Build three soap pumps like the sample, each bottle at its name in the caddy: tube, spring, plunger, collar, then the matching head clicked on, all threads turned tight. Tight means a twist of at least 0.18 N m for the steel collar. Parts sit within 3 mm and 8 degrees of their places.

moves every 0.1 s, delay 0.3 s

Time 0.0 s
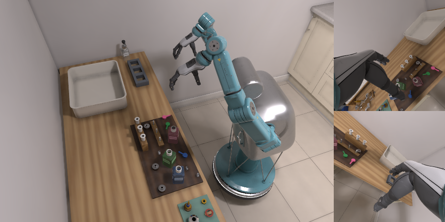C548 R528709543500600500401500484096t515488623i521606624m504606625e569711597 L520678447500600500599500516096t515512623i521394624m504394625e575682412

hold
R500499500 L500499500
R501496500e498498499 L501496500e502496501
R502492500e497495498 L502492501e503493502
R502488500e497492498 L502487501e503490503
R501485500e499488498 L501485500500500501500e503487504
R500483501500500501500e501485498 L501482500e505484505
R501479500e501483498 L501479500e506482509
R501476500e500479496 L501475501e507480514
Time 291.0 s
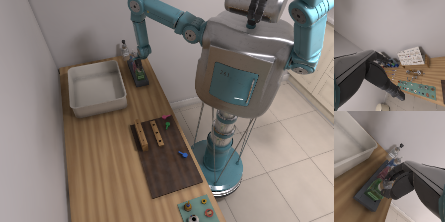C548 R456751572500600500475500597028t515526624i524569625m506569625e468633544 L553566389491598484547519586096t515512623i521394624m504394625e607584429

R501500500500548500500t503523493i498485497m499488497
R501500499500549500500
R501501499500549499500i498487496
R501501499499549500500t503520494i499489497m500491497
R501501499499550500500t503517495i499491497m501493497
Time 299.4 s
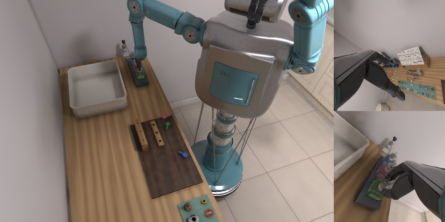C548 R456752572500600501493499600027t514526624i524568625m507569625e468634544 L553566389491598484547519586096t515512623i521394624m504394625e607584429

R501500499499549500500t504523493i499486497m500489497
R501500499500549500500
R501501499500549500500
R501501499500549500500t504522493i498488496
R500500499500549500500t503518495i498490497m500492497
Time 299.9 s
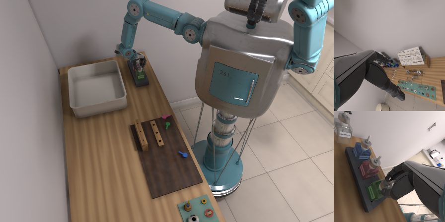C548 R456752572500600500572500569026t515527624i524568625m506568624e467638545 L553566389491598484547519586096t515512623i521394624m504394625e607584429

R500500499499549500500t503515496i498492498m500494498
R500500500499549500500t503513497
R500501500500549500500i498493498m500495498
R500501500500549500500t503513497
R499500499500549501500
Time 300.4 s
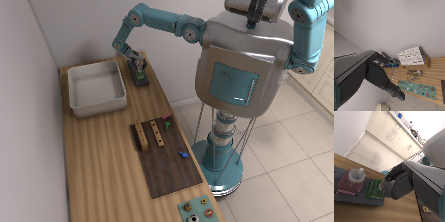C548 R456752572500600500599500486027t515526624i524568625m506568625e467649546 L553566389491598484547519586096t515512623i521394624m504394625e607584429

R499500499500549501500t503514496i499492498
R500500500500550500500t502516496i499491498m500494498
R500500500499549500500t502518495i499490498m500493498
R500501499499549501500
R499500500500549501500
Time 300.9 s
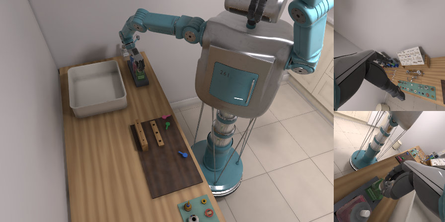C548 R456752572500600500550500414027t516526624i524568625m506568625e469658548 L553566389491598484547519586096t515512623i521394624m504394625e607584429

R499500500500549500500t503517496
R499500500500549500500t503516496i498491498m500494498
R500500500500549501500t503515497
R500500500500549501500t503514497i499492498
R500501499500548500500t503513497m500495498
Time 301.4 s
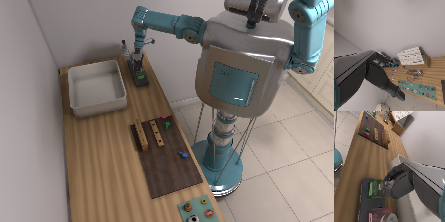C548 R456752572500600500462500407027t515526624i524568626m506568625e469655549 L553566389491598484547519586096t515512623i521394624m504394625e607584429

R499501499500548500500t502511497i499493498e500480498
R499500499500549500500t502510497i499494498m500496499
R500500500500549500500m500497499
R500500500500541500500t503513497m500496499
R500500500500531500500t503518496i498491498m500493498
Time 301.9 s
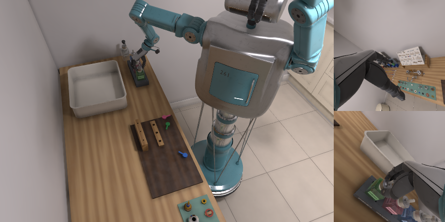C548 R456753572499600500404499473027t515525624i524567625m506568624e468646547 L553566389491598484547519586096t515512623i521394624m504394625e607584429

R500500500500518500500t503522494i498489497m500491497
R500500500500507500500t503521494
Rt503520494
Rt502512497i499492498m499495498
Rt502511498i499493499m499495499
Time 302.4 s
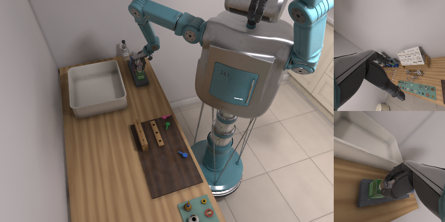C548 R456753572500600500405500530027t516526624i524568625m507568625e468639546 L553566389491598484547519586096t515512623i521394624m504394625e607584429

Rt501505499i500497499m500498499
R499500500501499500500t500501500i499500500m501500500
R500500500501492500500t500499500i500501500m501501500
R500500500500483500500t500499500i500502500m500502500
R499501501500471500500t500499500i500502500m500502500
R499501501500460500500t500497500i500504500m500504500
R500500501500455500500t500494500i500504500m500505500
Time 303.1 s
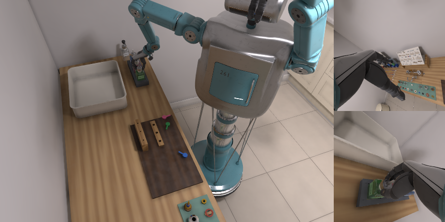C548 R456752571499600501402499522030t516524625i524570625m507569625e468639546 L553566389491598484547519586096t515512623i521394624m504394625e607584429

R501500500500453499500m500504500
R501500500500453499500t500497500
R500500500500453500500
R500500499499453500500
R500500500500453500500
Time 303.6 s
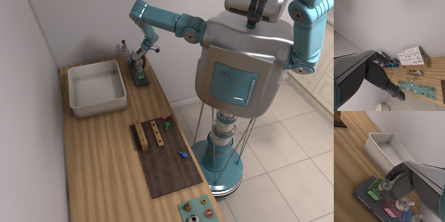C548 R456753572500600501414500448041t516519625i524574625m507575625e468647547 L553566389491598484547519586096t515512623i521394624m504394625e607584429

R500500500500454500500
R500500500500454500500
R500501500500453500500
R500500500500453500500
R500500500501454500500
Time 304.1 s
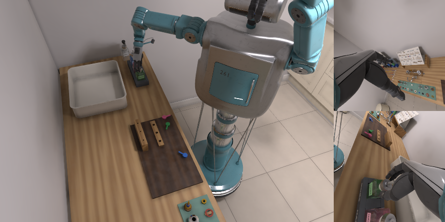C548 R456753572499600500484500401041t516518625i524574625m507575625e469655549 L553566389491598484547519586096t515512623i521394624m504394625e607584429

R500500500501454500500
R500500501500460500500
R500500501500470499500
R500500500501482499500
R500500500501493500500
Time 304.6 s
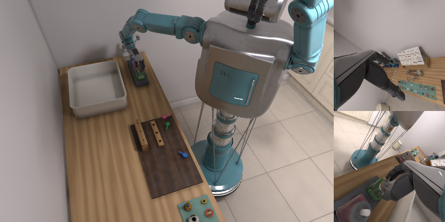C548 R456753572499600499565500424042t516518625i524574625m507575625e469658548 L553566389491598484547519586096t515512623i521394624m504394625e607584429

hold
hold
hold
hold
hold
R501499499500499500500t500505500i500496500m500497500
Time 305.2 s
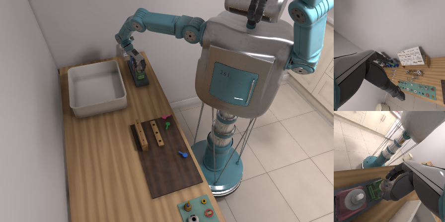C548 R456753572499600500580500440042t516518625i524574625m507575625e468657547 L553566389491598484547519586096t515512623i521394624m504394625e607584429

R502499499t500506500i500495500m500496500
Rt499506500i500495500m500496500
R501500500500502500500t499505500i500495500m500496500
R501500500500510500500i500497500m500496500
R501500500500520500500t501505499m500499500
R500500500500532500500t502515496i499494498m499495498
R500500500499539500500t503523493i498490497m499491497
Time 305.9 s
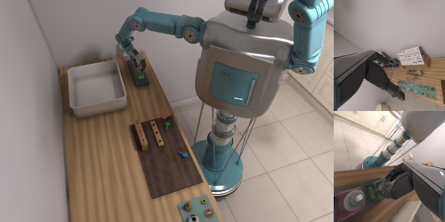C548 R456752572499600500580500440031t515524625i524569625m507571625e468656547 L553566389491598484547519586096t515512623i521394624m504394625e607584429

R500500500499535500500t502519494m499491497
R500500500500526500500t502519494i499489497m500490497
R500500500500514500500
R499500500500505500500
Rt503519495
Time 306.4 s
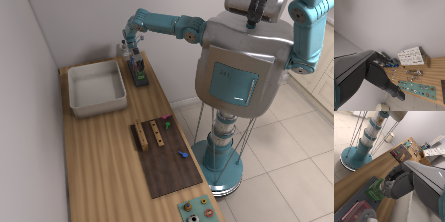C548 R456752572500600500537500407027t515527624i523568625m506569625e469658548 L553566389491598484547519586096t515512623i521394624m504394625e607584429

R500500500t503518495
hold
Rt503517495m500492497
Rt503516496i498491498
Rt503515496m500493498
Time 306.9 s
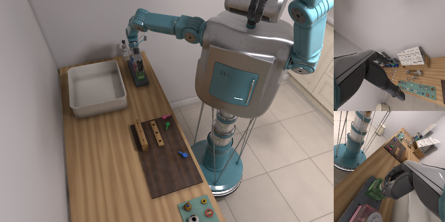C548 R456753572500600500525500403026t514527624i524567625m506569625e469658549 L553566389491598484547519586096t515512623i521394624m504394625e607584429

Rt503519495i498490497m499491497
Rt504531489i498484495m499485495
R500500500500501500500t505537484i497480493m499482493
R500500500500509500500t505538483i497479493m500481492
R500500500500517500500
R500500500500521500500
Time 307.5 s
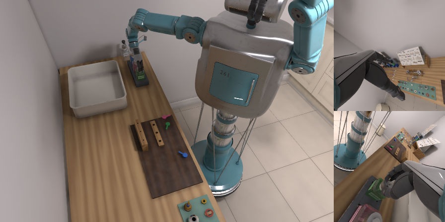C548 R456753572500600500525500403026t515527624i524567625m506569625e469658549 L553566389491598484547519586096t515512623i521394624m504394625e607584429

R500500500500520500500
R500500500500515500500
R500499500500509500500
R500499500500507500500
R500500500500506500500
